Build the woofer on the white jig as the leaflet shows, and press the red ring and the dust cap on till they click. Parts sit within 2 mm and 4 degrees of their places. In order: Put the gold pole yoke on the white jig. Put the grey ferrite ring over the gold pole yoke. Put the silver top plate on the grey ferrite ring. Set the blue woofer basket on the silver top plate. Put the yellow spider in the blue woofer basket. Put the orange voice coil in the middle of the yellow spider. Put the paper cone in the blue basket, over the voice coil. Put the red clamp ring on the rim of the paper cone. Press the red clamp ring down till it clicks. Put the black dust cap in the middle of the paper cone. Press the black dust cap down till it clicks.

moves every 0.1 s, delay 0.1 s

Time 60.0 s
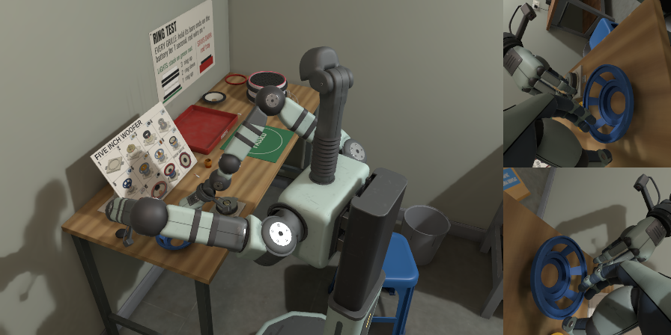C537 R448749507483592535410500457034t513516605i520563605m505563605r492534556e516652530 L421749494483592535410499457033t512484605i520438605m505438605r492466555e444667422

R506516501500498500500 L510512494501496499500
R506521500500497500500 L508518495e496513493
R505521500e491518508 L504520498500499500500
R504518500500499500500e492519511 L502519500
R502513501e495516509 L502514501
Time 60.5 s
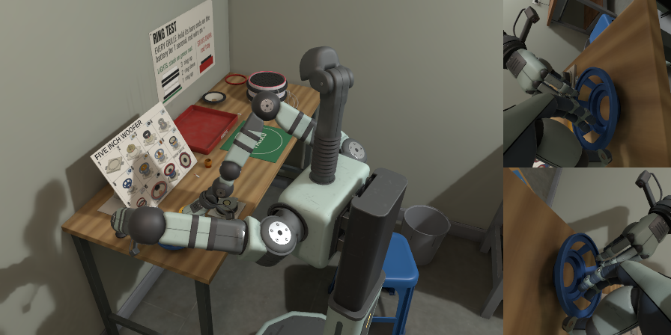C537 R450759507482592535411500454034t513516605i520563605m505563605r492534556e513657532 L423758492483592535412501453033t512484605i520438605m505438605r492466555e443671420

R502507501e497509504 L502506500
Re499504502
hold
hold
Rt500503500i500498500m500498500 Lt500497500i500501500m500502500
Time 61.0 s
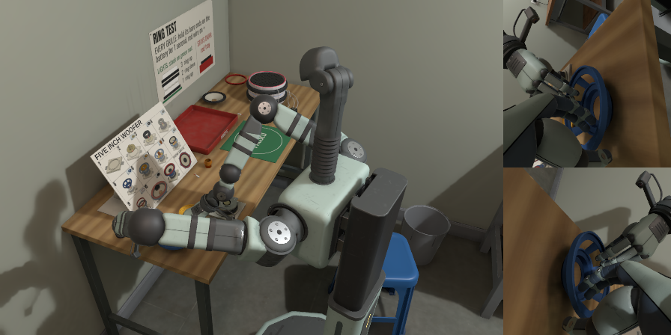C537 R451762507482592535411500453034t513516605i520563605m505563605r492534556e512661535 L423760492482592535412501453033t512484605i520438605m505438605r492466555e442673421

Rt500506500i500495500m500495500 L501500501t500494500i500504500m500505500
R501499500t500506500 Lm500505500
Rt500505500i500495500m500495500 Lt500495500i500504500m500505500
Rt500505500i500495500m500495500 Lt500495500i500504500m500505500
Rt500504500i500495500m500495500 Lt500495500i500504500m500505500
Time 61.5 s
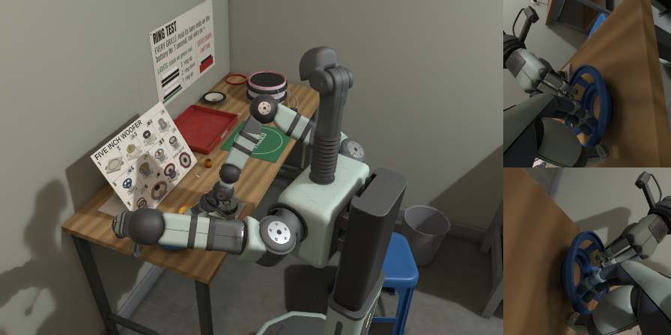C537 R451762507482592535411500454021t513523605i520557605m505557605r492534556e512661535 L423760492482592535412501453022t513477605i520442605m505444605r492466555e442673421

Rt500504500i500495500m500495500 Lt500495500i500504500m500505500
Rt500505500i500495500m500495500 Lt500495500i500504500m500505500
Rt500505500i500495500m500495500 Lt500496500i500504500m500505500
Rt500503499i500499500m500499500 Lt500500499i500505500m500501500
Rt501507497i499498498m500498498r500500498 Lt500500499i500505500
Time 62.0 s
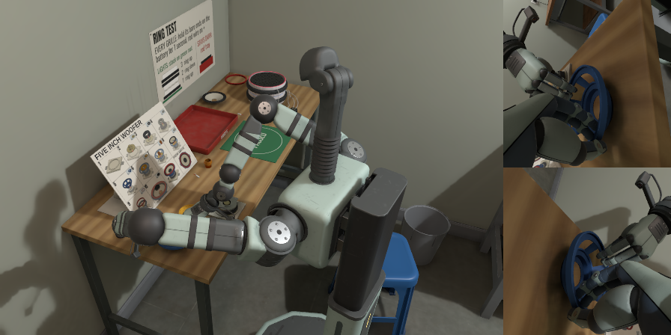C537 R451761507482592535411500454010t513528605i520551606m506550606r492534556e512661535 L423760492482592535412501453011t513472605i520448605m505450606r492466555e442673421

Rt501511496i499496498m499497498 Lt500493498i500501499m500503498
Rr500500497 Lt501487497i500501499m500505498r500500498
Ri499495499m500496499 Lt501485496i499502499m500506498
Rr500500498 Li499504499r500500497
Rr500500498 Li499505498
Rr500500498 Lr500500498
Lr500500498
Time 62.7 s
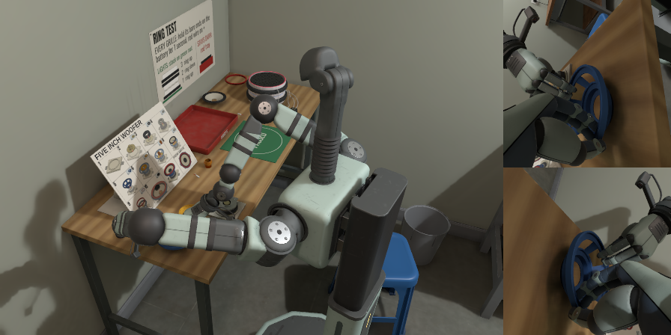C537 R451761507482592535411500453008t513529604i519550605m506549605r492534551e512661535 L423760492482592535412501453008t513471605i520450605m506451605r492466552e442673421

Rr500500498
R501497500 L501498500i500504499r500500498
R501488501 L502488500
R503478502500499500500r500501498 L503477502500499501500r500499498
R509471509500497501500 L511470507500497501500
R517470517500494501500 L520470513500494500500
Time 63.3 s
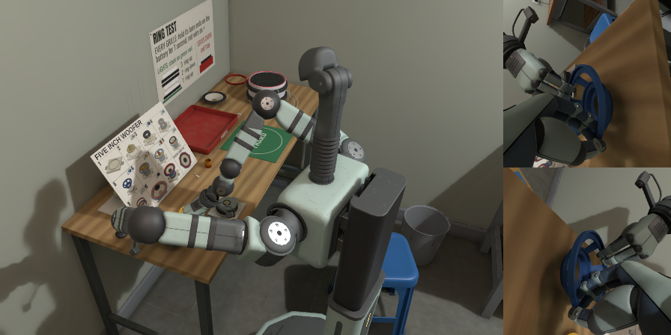C537 R451755508482592534412500452008t513529604i519550605m506549605r492535548e514658535 L424754493482592535412500452008t513471605i520449605m506451605r492466549e443670419

R524479526500492500500 L529479520500492500500
R527490532500490500500r500501499 L534490524500490500500r500499499
R528497535500489500500 L536497525500489500500
R529499535500489500500e533503542 L536498525500489500500
R529499534500489500500e536505540 L537498525500489500500
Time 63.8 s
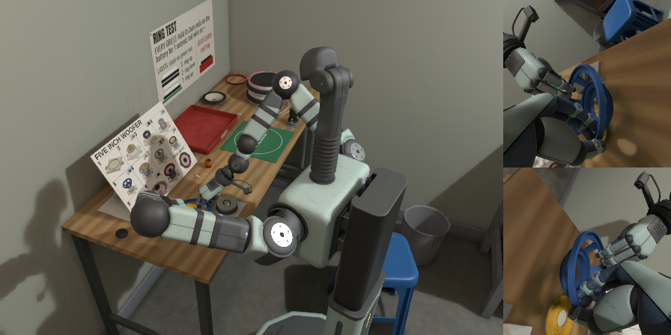C537 R464748524476592531421500438008t513529604i519550605m506549605r492536546e529649552 L440747504476592531422501438008t513471605i520450605m506451605r492464547e446664419

R529499534500489500500e538506535 L538498525500489500500
R529498534500489500500e539506530 L538498526500490501500
R528498533500489500500e539506526 L538498526500490501500
R527499533500489500500 L537498526500489500500
R526499531500489500500 L536498525501490500500e506497535
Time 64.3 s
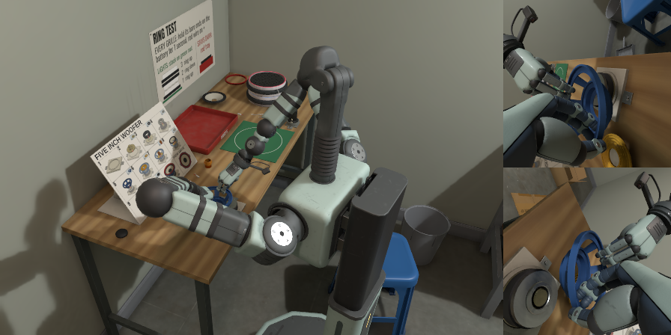C537 R479747543470592525436500423008t513529604i519550605m506549605r492536546e551652570 L459747518470592525436500423008t513471605i520450605m506452605r492464547e447661431

R522499526500491500500 L531498521501492500500e507498531
R517499519500494500500 L523498515501493500500
R509499509 L512499508
R502499502501499499500 L504499502500499500500
hold
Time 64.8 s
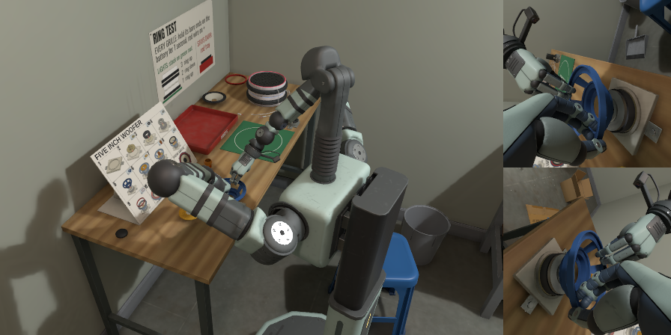C537 R488747554467592521445499416008t513528604i519550605m506549605r492536546e565654576 L471746527467592522446500416008t513471605i520450605m506452605r492464547e450658445

hold
R498506498 L497506499
R497512497 L496512498
R497512498 L497512498
R498508498 L498508499
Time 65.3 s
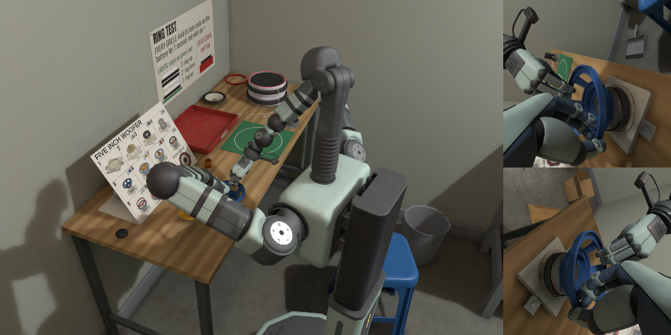C537 R487751553467592521446500416008t513528604i519550605m506549605r492536546e563655576 L470750526467592522446501416008t513471605i520450605m506452605r492464547e450660446

R500504498 L500504499
hold
hold
hold
L500500499
R501500498 L501500498
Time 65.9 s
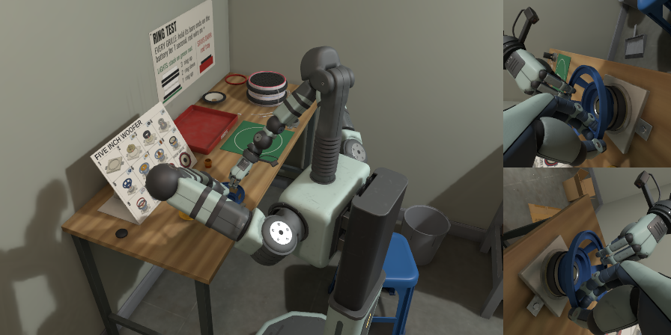C537 R486752553467592522446500416008t513528604i519549605m506549605r492536546e561657577 L470751526467592522446501416008t513471605i520450605m506452605r492464547e449662446

Lt502487495m499504498
hold
hold
hold
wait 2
L499500499
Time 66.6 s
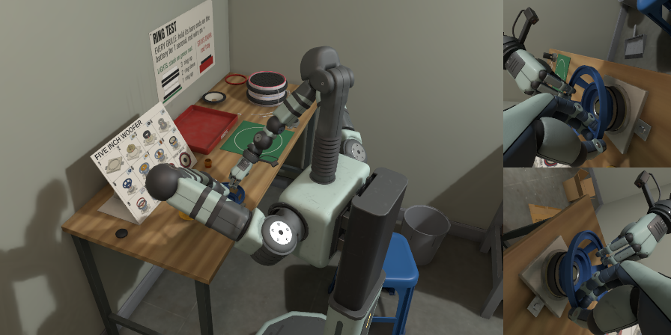C537 R486752553467592522446500416008t513528604i519549605m506549605r492536546e561657577 L470751526467592522446501416008t513471604i520450605m505452605r492464547e449662446

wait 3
Rt500505498i500498499m500499499 Lt501493498i499502499m500502499
Rt500499500i500499500m500499500 Lt500501500i500501500m500501500
Ri500501500m500501500 Li500499500m500499500
hold
Rt500499500i500501500m500502500 Lt500501500i500499500m500498500
Ri500501500m500502500 Li500498500m500498500
Rt500495500i500505500m500506500 Lt500505500i500495500m500493501
Rt500494500i500507500m500508500r500499504 Lt500507500i500493500m500491501r500501504
